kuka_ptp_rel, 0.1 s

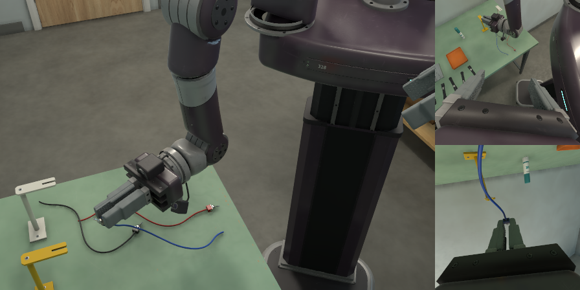R joints 25 42 81 65 5 -96 1, 449 -387 1071, 87 -49 -5, 49 87 1, 12. L joints 1 -7 26 140 74 45 13, 273 41 1248, 9 -68 -73, -97 10 -21, 94. Torso joints 931. Camera 864 -91 1638, -72 -20 -66, -26 97 0

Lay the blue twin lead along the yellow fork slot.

R: PTP_REL {A1 0.52, A2 3.82, A3 -1.89, A4 -3.61, A5 0.34, A6 0.36, A7 -0.42}
R: GRIP(0.0)
